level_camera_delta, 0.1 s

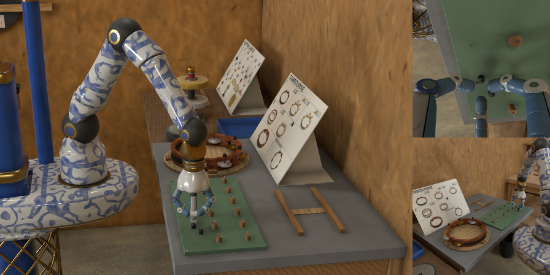R -32 810 1494, 0 100 0, 88 0 -48, 22, tips 0 -19 133, 16 9 133, -16 9 132. Base. Camera 1705, 0 36 93, 100 0 0

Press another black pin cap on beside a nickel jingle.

R500519500500500500501t500500500i500500499m500500500 B500500500
